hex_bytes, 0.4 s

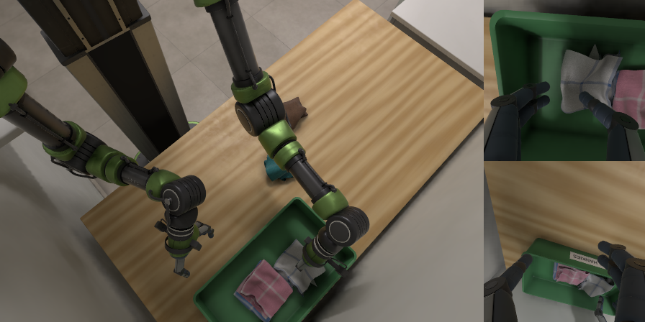R -117 836 30, 16 96 -22, 42 14 90, 100, tips 0 -58 146, 12 58 146, -12 58 146. L 208 894 31, 9 100 -1, -73 6 -68, 44, tips 0 31 145, 12 -30 146, -12 -29 146. Base. Camera 1750, 1 94 33, 100 -1 0

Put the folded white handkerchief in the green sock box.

8008008008008008003538008008008008008008008008007CF8AB7F57EB7EA800C0E80078E7F480086680880085A800800800800
